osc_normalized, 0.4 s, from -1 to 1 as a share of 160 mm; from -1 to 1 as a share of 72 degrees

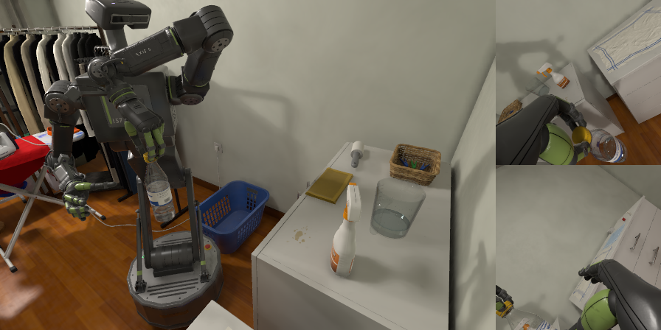R 388 -55 153, 32 94 13, 93 -34 12, 96, tips 15 -12 123, 21 105 124, 4 106 125, -13 107 122, -28 105 102. L 402 108 268, 0 0 -100, -63 -77 0, 21, tips 15 -29 124, 25 -64 125, 5 -67 125, -10 -43 56, -22 -42 51. Camera 1033 276 562, -86 13 -49, 17 99 -3

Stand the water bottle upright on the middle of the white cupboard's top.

[-0.001, 0.006, 0.001, 0.000, 0.000, 0.000, -1.00, 0.000, 0.000, 0.000, 0.000, 0.000, 0.000, 0.000, 0.000, 0.000, 0.000, 0.000, 0.000, 0.000, 0.000, 0.000, -0.021, 0.610, -0.004, 0.000, 0.002, 0.027, 0.86, 0.000, 0.000, 0.000, 0.000, 0.000, 0.000, 0.000, 0.000, 0.000, 0.000, 0.000, 0.000, 0.000, 0.000, 0.000]
